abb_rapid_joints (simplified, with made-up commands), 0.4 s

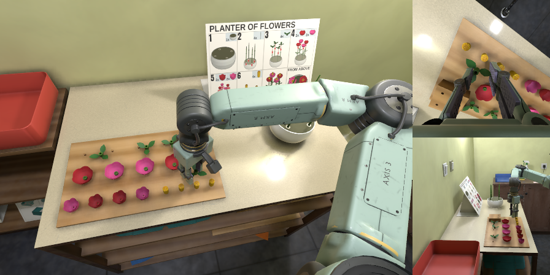R joints 25 103 -86 128 -78 85 -127, 514 241 67, 0 0 -100, -77 64 0, 34. Torso joints 618. Base. Camera 229 197 629, 59 3 -81, 13 -99 6
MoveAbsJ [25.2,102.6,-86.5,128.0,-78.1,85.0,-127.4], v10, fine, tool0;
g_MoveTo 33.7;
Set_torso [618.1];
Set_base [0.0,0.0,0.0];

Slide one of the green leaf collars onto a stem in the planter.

MoveAbsJ [32.6,105.9,-80.1,124.8,-71.3,89.0,-124.6], v200, fine, tool0;
g_MoveTo 29.7;
